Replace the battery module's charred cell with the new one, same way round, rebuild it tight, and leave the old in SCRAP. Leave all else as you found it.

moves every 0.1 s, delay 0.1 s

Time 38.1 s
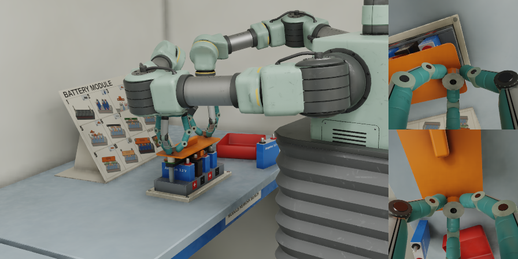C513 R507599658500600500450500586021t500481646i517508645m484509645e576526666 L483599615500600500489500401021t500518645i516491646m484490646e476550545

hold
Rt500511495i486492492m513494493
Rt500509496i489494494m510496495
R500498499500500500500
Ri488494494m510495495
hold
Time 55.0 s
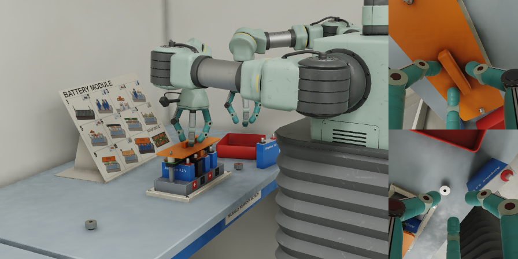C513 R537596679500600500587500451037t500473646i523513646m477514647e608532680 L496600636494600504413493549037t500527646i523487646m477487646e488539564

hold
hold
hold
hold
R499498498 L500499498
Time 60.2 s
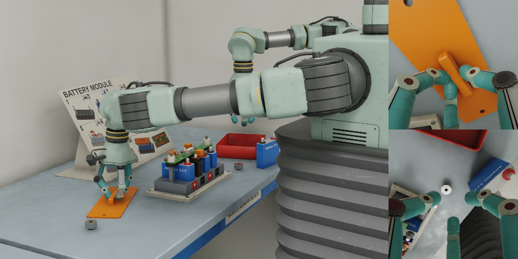C513 R532595676500600500587500451030t500476645i519511645m481511645e604532679 L446627604492600501401492512011t500518647i507491643m493491643e474557537

R456493467t500504499i495498499m505497498 Lt500502500i502499500m498499500
R450495462t500498501i504502502m496502502 Lt500503500i503499500m496499500
R449499462t500498501 Lt500507499i509496501m491496501
R456507467 L501492499t500506500i512496503m489496503
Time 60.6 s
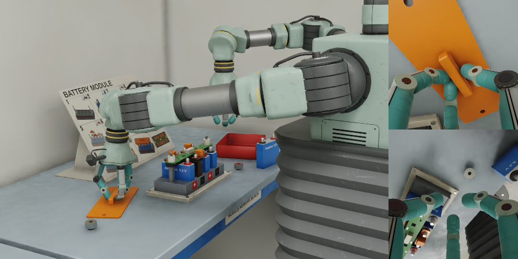C513 R516594665500600500587500451033t500475646i521512646m479512646e587531673 L445628604492600501401492512018t500522646i510490643m489490643e474557537

R466515474 L502483499i510497503m490497503
R481520485 L503471500500501500500i507499502m493499502
R493520493i500501500 L507463501500504499500
R500518498 L516454504500509498500
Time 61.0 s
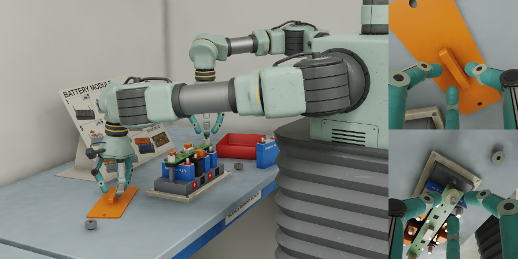C513 R506601658500600500587500451036t500474646i522513647m478513647e577535668 L446618604493600501401493515034t500526647i521487646m479487646e472552537

R502516499 L527448507500513497500
R502510499 L539448511499516497500i501500500m499500500
L548454514499517497500
L557464517499517496500
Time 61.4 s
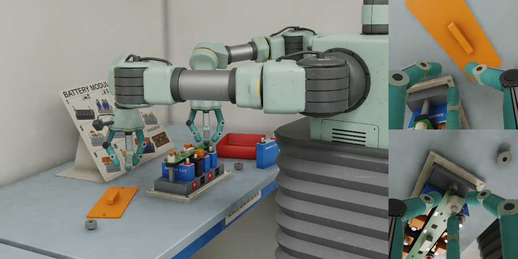C513 R507605658500600500587500451036t500474646i522513647m478513647e577538669 L460601609496600501406496534035t500526647i522487646m478487646e472541537

L560474518499517496500
L559488517498514497500
L551501515499510498500
L535512509499505499500
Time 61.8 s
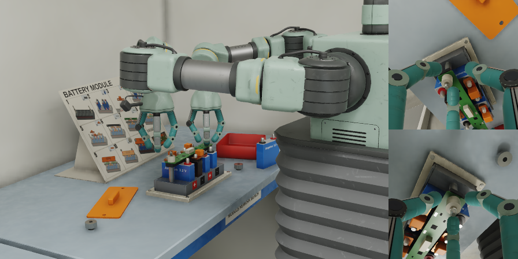C513 R507605658500600500587500451036t500474646i522513647m478513647e577538669 L479597614499600500412499548035t500526647i522487646m478487646e475537543

L517518504500502499500
L505519500
L500518498
L500511498
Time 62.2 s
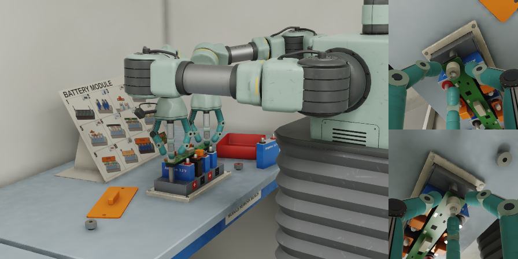C513 R507605658500600500587500451036t500474646i522513647m478513647e577538669 L483603616500600500413500549035t500526647i522487646m478487646e476541545

L500505498
L501500499
hold
hold
hold
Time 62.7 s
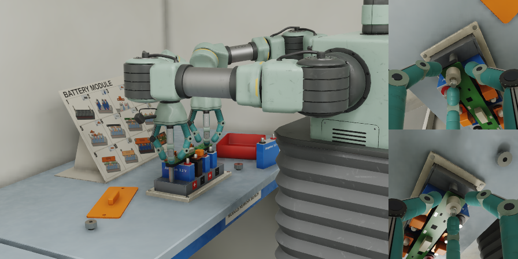C513 R507605658500600500587500451036t500474646i522513647m478513647e577538669 L483605615500600500413500549035t500526647i522487646m478487646e475542545

hold
R501499500
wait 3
R502498499t500504500i497498500m504498500 Lt500496500i497502500m503502500
Rt500512500i490494500m511494500 L500498498t500488500i490506500m510506500
